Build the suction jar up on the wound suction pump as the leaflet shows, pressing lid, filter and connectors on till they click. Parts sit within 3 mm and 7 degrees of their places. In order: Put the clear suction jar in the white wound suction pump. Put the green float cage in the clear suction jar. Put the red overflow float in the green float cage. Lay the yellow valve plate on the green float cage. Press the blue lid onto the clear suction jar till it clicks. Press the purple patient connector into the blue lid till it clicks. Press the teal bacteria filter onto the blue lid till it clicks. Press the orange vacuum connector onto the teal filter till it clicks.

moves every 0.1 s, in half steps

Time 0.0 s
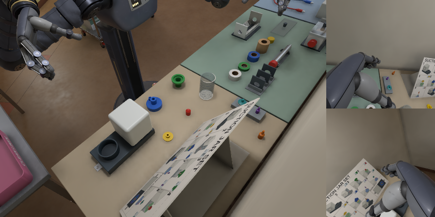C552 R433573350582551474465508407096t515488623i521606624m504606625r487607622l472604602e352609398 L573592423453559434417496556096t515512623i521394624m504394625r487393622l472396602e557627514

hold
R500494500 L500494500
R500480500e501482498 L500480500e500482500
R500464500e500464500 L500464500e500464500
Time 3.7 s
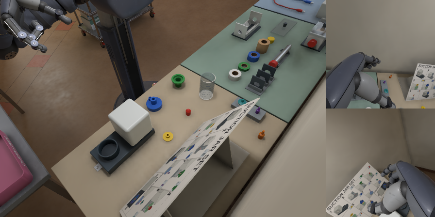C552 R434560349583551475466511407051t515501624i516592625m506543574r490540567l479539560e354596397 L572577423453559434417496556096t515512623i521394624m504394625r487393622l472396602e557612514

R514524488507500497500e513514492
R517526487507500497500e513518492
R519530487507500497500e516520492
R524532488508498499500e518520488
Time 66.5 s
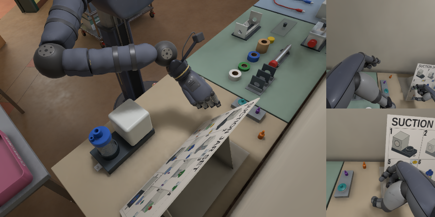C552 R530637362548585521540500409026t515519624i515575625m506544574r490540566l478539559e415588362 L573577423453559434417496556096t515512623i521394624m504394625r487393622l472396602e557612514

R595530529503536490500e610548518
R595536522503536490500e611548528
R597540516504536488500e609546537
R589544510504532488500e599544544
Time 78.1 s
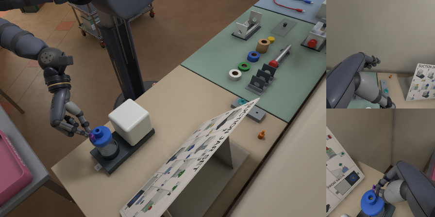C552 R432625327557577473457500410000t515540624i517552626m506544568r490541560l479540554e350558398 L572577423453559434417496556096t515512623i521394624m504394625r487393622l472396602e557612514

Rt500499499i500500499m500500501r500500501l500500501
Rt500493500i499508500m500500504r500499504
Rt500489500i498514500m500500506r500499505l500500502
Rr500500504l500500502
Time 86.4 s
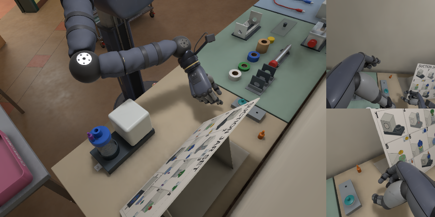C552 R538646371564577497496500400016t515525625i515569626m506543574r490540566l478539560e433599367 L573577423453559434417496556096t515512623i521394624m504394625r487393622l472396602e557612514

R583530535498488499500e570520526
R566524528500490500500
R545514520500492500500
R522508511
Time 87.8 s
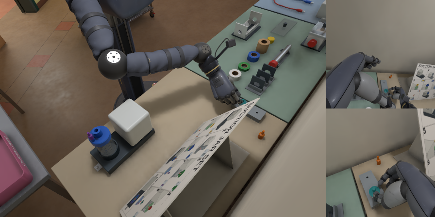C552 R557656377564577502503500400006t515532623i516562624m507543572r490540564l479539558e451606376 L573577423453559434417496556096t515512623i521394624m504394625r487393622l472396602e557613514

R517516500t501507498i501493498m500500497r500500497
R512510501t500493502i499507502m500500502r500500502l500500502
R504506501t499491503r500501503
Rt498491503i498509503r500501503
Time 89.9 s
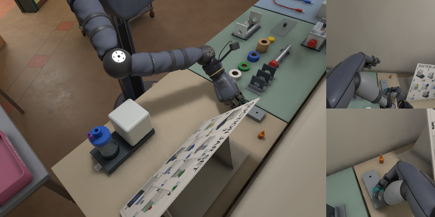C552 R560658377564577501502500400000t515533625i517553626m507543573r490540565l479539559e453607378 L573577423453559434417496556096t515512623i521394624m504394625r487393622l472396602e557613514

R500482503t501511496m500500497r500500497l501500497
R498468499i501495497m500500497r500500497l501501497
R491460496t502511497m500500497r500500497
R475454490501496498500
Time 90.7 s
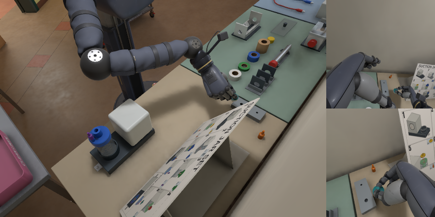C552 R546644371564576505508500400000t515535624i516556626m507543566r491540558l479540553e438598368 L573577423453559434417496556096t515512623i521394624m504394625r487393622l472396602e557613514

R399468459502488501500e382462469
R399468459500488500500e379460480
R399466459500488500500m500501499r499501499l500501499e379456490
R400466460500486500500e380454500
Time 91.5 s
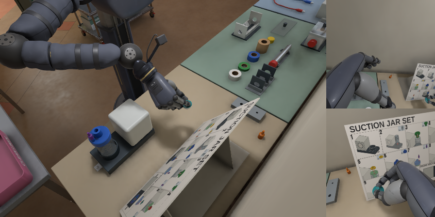C552 R502630354562577516526500403000t515535624i517555626m507545563r490543556l478542551e387579367 L572577423453559434417496556096t515512623i521394624m504394625r487393622l472396602e557612514

R400468458500488500500
R402470459502488501500
R400470460502488501500
R399468459500488500500
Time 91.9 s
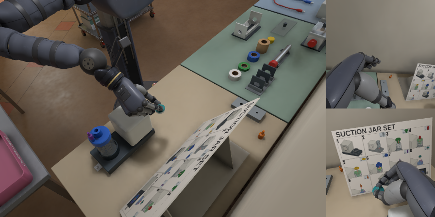C552 R481623346560577522534500406000t515535625i517555626m507545562r490543556l478542551e367571378 L573577423453559434417496556096t515512623i521394624m504394625r487393622l472396602e557613514

R399468459500488500500
R399468459500486500500e446476555
R400470460500486500500e454490551
R402472459500488500500e464500543
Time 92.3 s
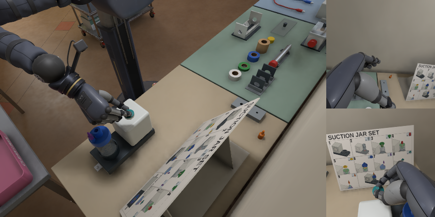C552 R459616337558577527542500409000t515535625i517555626m507545562r490543556l478542551e355566390 L572577423453559434417496556096t515512623i521394624m504394625r487393622l472396602e557613514

R400476460500486500500e468510538
R401484463500486500500
R408492466500488500500
R425502474500490500500
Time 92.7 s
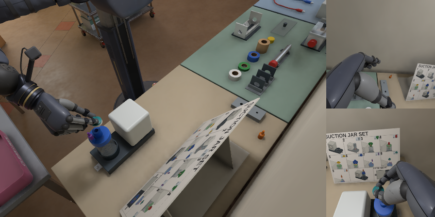C552 R438613329556577532550500413000t515535625i517555626m507545562r490543556l478542551e349568396 L572577423453559434417496556096t515512623i521394624m504394625r487393622l472396602e557612514

R451504482
R475504490500496500500
R491502496
hold
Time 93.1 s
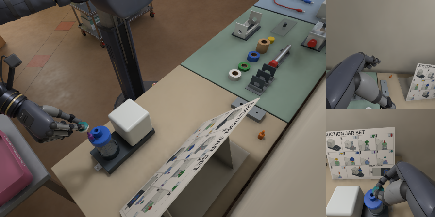C552 R431614326555576534553500415000t515535625i517555626m507545562r490543556l478542551e349570397 L572577423453559434417496556096t515512623i521394624m504394625r487393622l472396602e557612514

hold
R510500507500500503500
R521500512
R528506515502500501500
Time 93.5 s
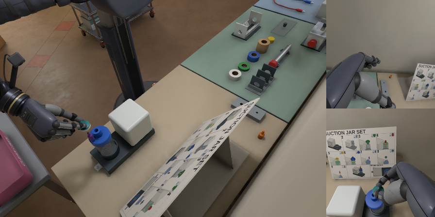C552 R433614327554577534553501415000t515535625i517555626m507545562r490543556l478542551e349569397 L572577423453559434417496556096t515512623i521394624m504394625r487393622l472396602e557612514

R527512514503502502500
R516520509
R505524504
R499522502
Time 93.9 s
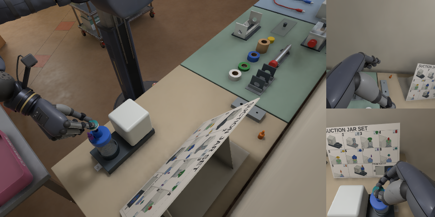C552 R436617329553577535552502415000t515535625i517555626m507545562r490543556l478542551e350569396 L573577423453559434417496556096t515512623i521394624m504394625r487393622l472396602e557612514

R500518500
R500516500
R502514501
hold
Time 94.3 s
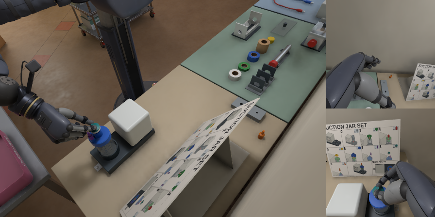C552 R436621329554577535552502415000t515535625i517555626m507545562r490543556l478542551e350569395 L573577423453559434417496556096t515512623i521394624m504394625r487393622l472396602e557612514

hold
Rt502509497
hold
hold
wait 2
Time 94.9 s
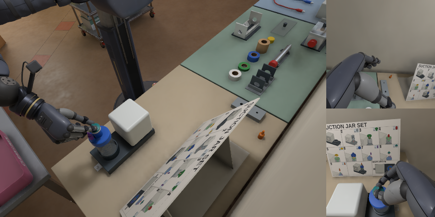C552 R436621329554577535552502415000t516535624i517555626m507545562r490543556l478542551e350569395 L572577423453559434417496556096t515512623i521394624m504394625r487393622l472396602e557612514

R499502502
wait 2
R500510500t502512497i501489496
R500516500t502512496i501488495
R499526502
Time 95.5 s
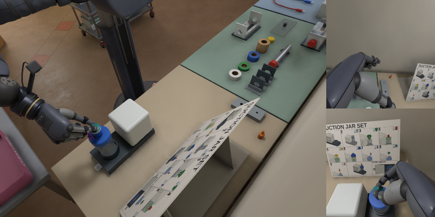C552 R437621329554577534552501414000t516535625i517555626m507545562r490543556l478542551e350569395 L572577423453559434417496556096t515512623i521394624m504394625r487393622l472396602e557612514

R499536502
R499544502t500512496i502487495
R499548502
hold
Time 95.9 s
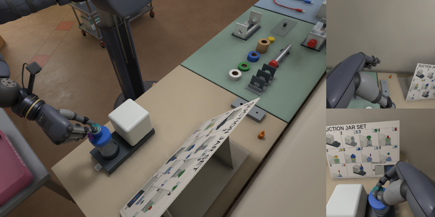C552 R437622329556576533551499414001t518534625i517554625m507545562r490543556l478542551e351570395 L572576424453558434417496556096t515512623i521394624m504394625r487393622l472396602e557612514

hold
R499540504
R499530504
R499520504
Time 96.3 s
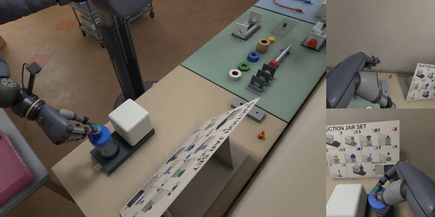C552 R437622329556576533551500414001t518534625i517554625m507545562r490543556l478542551e351570395 L573577424453558434417496556096t515512623i521394624m504394625r487393622l472396602e557612514

R499508504
R499500504
R499496504
R499496502
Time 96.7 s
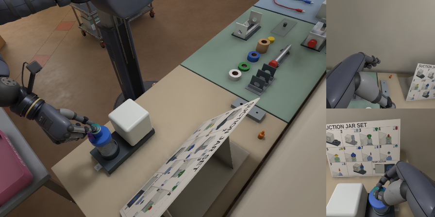C552 R437621329554577534552502414000t515535624i516555625m507545562r490543556l478542551e350569395 L573577423453559434417496556096t515512623i521394624m504394625r487393622l472396602e557612514

Rt502511497i502490496
Ri502489496
hold
hold
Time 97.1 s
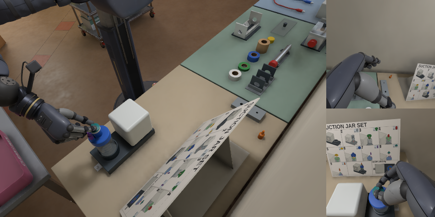C552 R436621329554577535552502415000t515535624i516555626m507545562r490543556l478542551e350569395 L573577423453559434417496556096t515512623i521394624m504394625r487393622l472396602e557612514

R500498500500506500500
R499498502500512500500t503511497i502488496
R499498502500518500500
R499498502500522500500t503512497
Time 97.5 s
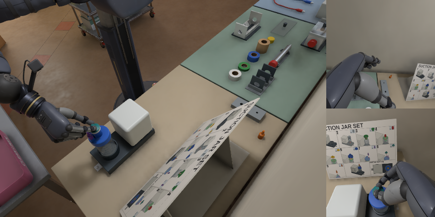C552 R436621329556577530545502411000t516535625i517555626m507545562r490543556l478542551e349568397 L572577422453559434417496556096t515512623i521394624m504394625r487393622l472396602e557612514

R499502502500518500500t502512496
hold
R502502501500502500500
R500502500
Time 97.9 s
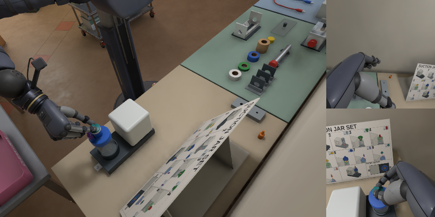C552 R437621329558577526538502407000t516535624i517555626m507545562r490543556l478542551e348566398 L572577423453559434417496556096t515512623i521394624m504394625r487393622l472396602e557612514

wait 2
Rt502509498i501491497
Rt501503499i500497499
Rt500499500i500501500
R500500500t500498500i500502500
Rt500497500i500503500
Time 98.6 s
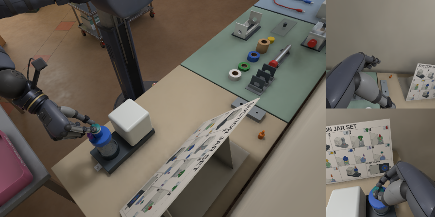C552 R436622329558577526538502407003t516533625i517556626m507545562r490543556l478542551e348566398 L573577423453559434417496556096t515512623i521394624m504394625r487393622l472396602e557612514

Rt500496500i500504500
Rt500491500i499512500m500499505r500498504l500498504
Rt500494500m500499504l500499503
Rt499496500m500499508r500498507l501498506
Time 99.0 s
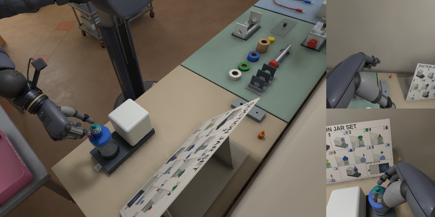C552 R436622329558577526538502407014t516526625i516566626m507544566r490541559l478540553e348566398 L572577423453559434417496556096t515512623i521394624m504394625r487393622l472396602e557612514

Ri499502500m499500506
Rm499500506r500500504l500500503
Rm500500502r500500502l500500502
R500498500m500500502r500500502l500500502
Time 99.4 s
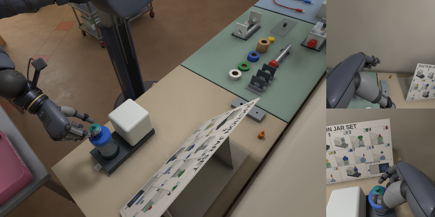C552 R436622329558577526538502407016t515525625i515569626m506544573r490541564l478540558e349566398 L572577423453559434417496556096t515512623i521394624m504394625r487393622l472396602e557612514

R500488500t500501500m500500502r500500502
R502478501500502500500
R521474505499504502500
R545476513499506502500e511484488
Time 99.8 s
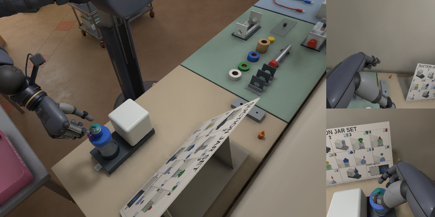C552 R438618329558577524536502407016t515525625i515568626m506544574r490541566l479539559e349564398 L572577423453559434417496556096t515512623i521394624m504394625r487393622l472396602e557612514

R572486520498506503500e521482474
R593496525496508505500e531486461
R605504529498510506500e540500448
R607512533499510504500e546524442
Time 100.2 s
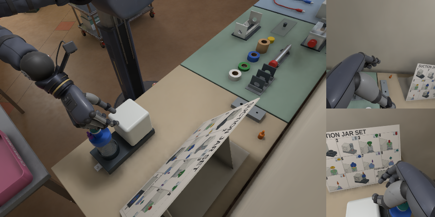C552 R456617334557580520531502405015t515525625i515568626m506544574r490541566l479539559e355562390 L573577423453559434417496556096t515512623i521394624m504394625r487393622l472396602e557612514

R608512531498512503500
R609512529498512503500
R609508529498512503500
R609510529498512503500
